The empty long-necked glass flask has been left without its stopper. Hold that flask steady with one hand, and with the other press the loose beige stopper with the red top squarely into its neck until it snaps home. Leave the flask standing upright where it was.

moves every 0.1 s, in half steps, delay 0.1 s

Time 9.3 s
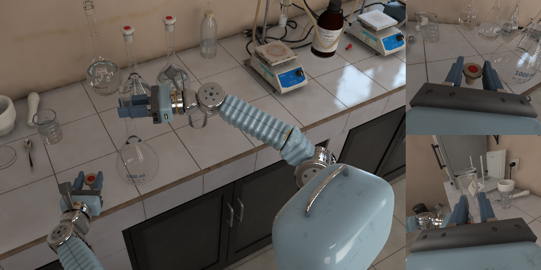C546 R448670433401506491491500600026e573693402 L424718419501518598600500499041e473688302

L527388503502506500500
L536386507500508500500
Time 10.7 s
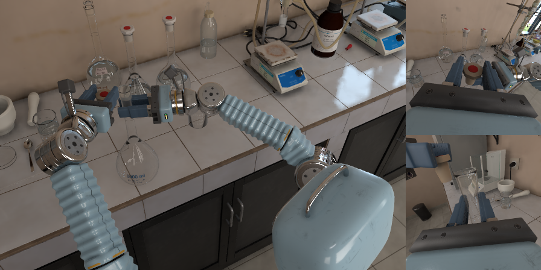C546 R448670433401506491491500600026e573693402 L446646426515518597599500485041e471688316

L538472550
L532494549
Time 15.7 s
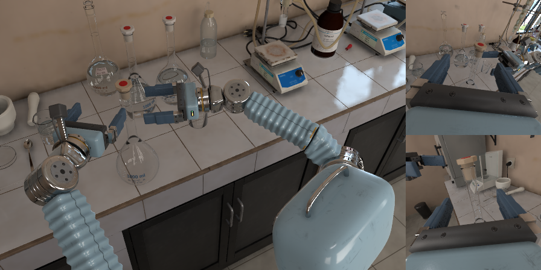C546 R467668435401505492492500600094e587690399 L445651411517517597599500483094e476687303

R537496501
R516498499
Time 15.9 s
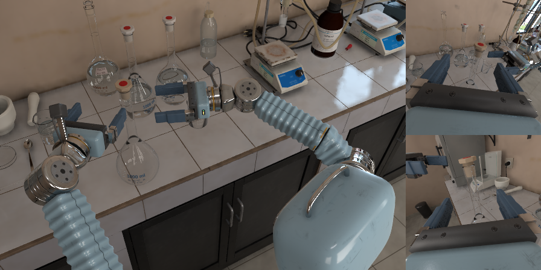C546 R472668436400505492492500600094e593689397 L445651411516517597599500483094e476687303

R506496499
hold
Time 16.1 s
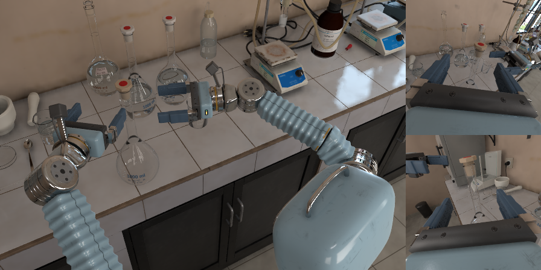C546 R473668436401505492492500600094e594688396 L445651411516517597599500483094e476687303

hold
hold
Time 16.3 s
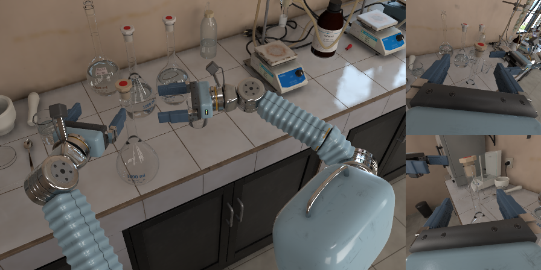C546 R473668436401506492492500600094e594688396 L445651411516517597599500483094e476687303

hold
hold
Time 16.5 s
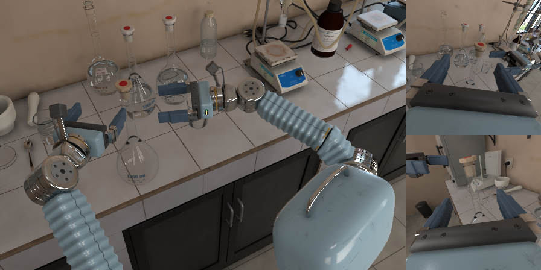C546 R473668436401506492492500600094e594688396 L445651411516517597599500483094e476687303

hold
hold
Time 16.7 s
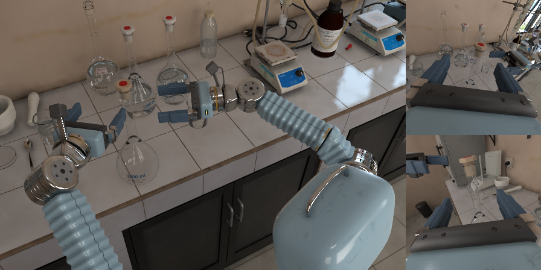C546 R473668436401506492492500600094e594688396 L445651411516517597599500483094e476687303

hold
hold
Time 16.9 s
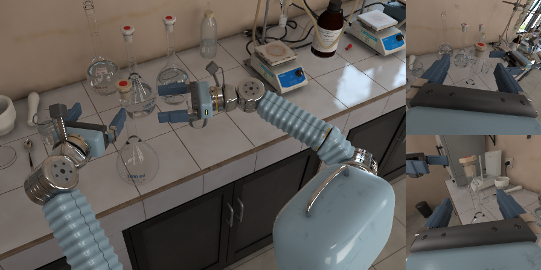C546 R473668436401506492492500600094e594688396 L445651411516517597599500483094e476687303

hold
hold
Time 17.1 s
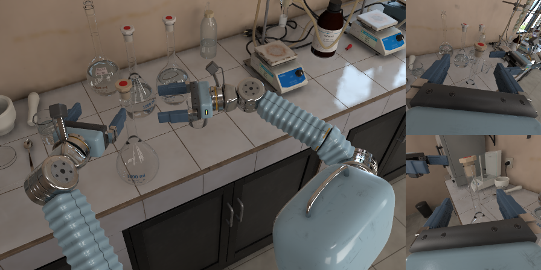C546 R473668436401506492492500600094e594688396 L445651411516517597599500483094e476687303

hold
hold
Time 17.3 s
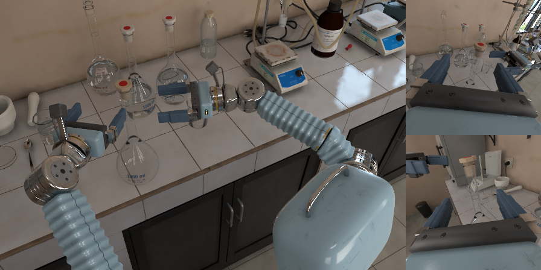C546 R473668436401506492492500600094e594688397 L445651411516517597599500483094e476687303

hold
hold
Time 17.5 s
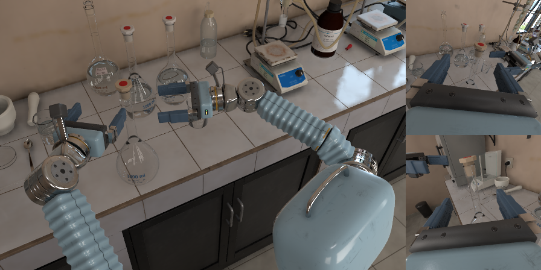C546 R473668436401506492492500600094e594688397 L445651411516517597599500483094e476687303

hold
hold
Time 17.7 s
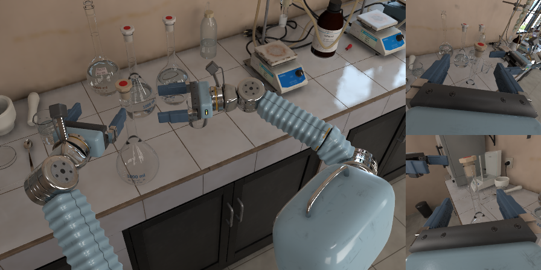C546 R473668436401506492492500600094e594688396 L445651411516517597599500483094e476687303

done
